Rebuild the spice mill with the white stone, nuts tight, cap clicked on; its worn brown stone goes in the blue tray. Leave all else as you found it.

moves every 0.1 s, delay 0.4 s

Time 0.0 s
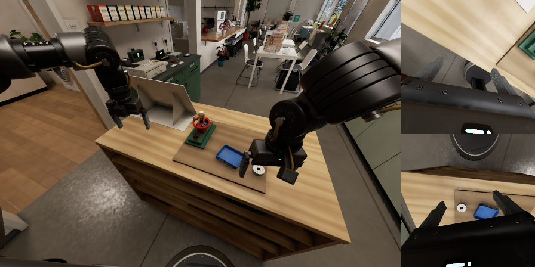C543 R547598302500600500400500507110e606510300 L431599360500600500600500493110e391524315 E504543

hold
R500498500 L500498500
R500494500e500494500 L500494500e500494500
R500488500e500488501 L500488500e500488500
R500483499e500483501 L500483499e500482500
R500478499e500479499 L500478499e500479500
R500473500e501475497 L500473500e501476499
R500474500e501476498 L500474500e501477499
R500478500e500478499 L500477500e500478500
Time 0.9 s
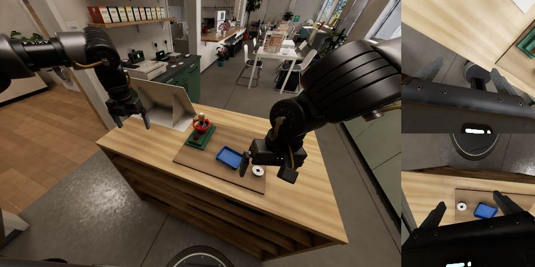C543 R547598302500600500400500507110e606509300 L431599360500600500600500493110e391523314 E504543

R500479500e500479500 L500479500e500479500
R500481500e500480501 L500481500e500480500
R500480500e500480501 L500480500e500479500
R500479499e500479500 L500479500e500479500
R500478500e500479499 L501478500e500479500
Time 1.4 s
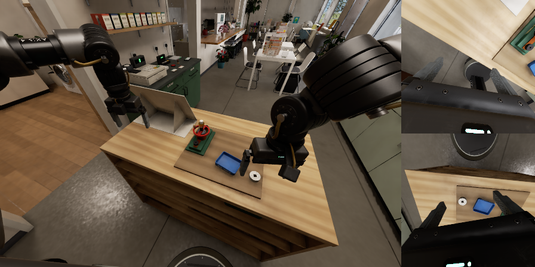C543 R547596302500600500400500507110e606508299 L431598360500600500600500493110e392523314 E504543

R500480500e500480500 L501479499e500480500
R500480500e500480500 L500480499e500480500
R500480500e500480500 L500480500e500480500
R500480500e500480500 L500480500e500480500
R500481499e500481501 L500481500e500481501
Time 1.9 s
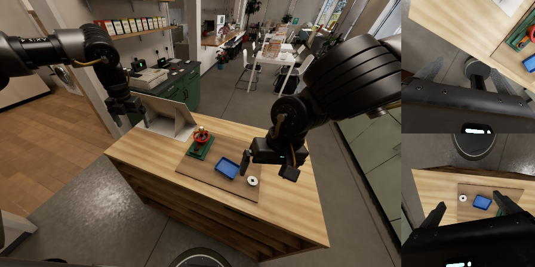C543 R547596302500600500400500507110e606508299 L431597360500600500600500493110e392522314 E504543

R500481499e500480501 L500481500e500480500
R500479500e500479500 L500479500e500479500
R500480500e500480500 L500480500e500480500
R500484500e500483502 L500484500e499483501
R500489500e499487504 L500489500e499486501
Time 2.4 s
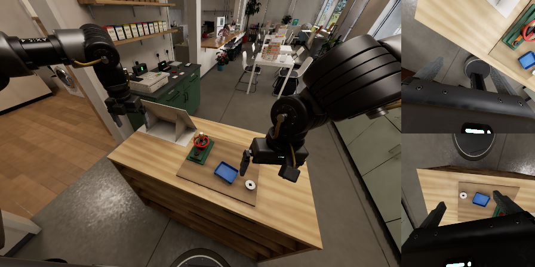C543 R547596302500600500400500507110e606509299 L431598360500600500600500493110e392523314 E504543

Re499493502
hold
hold
hold
hold
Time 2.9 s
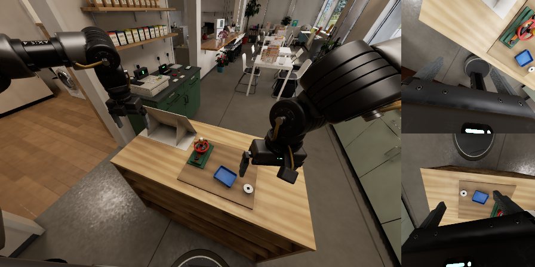C543 R547598302500600500400500507110e606510300 L431600360500600500600500493110e391524315 E504543

hold
B500500507
B500500519
B500500534
L497500499 B500500547
L496500499 B500500558
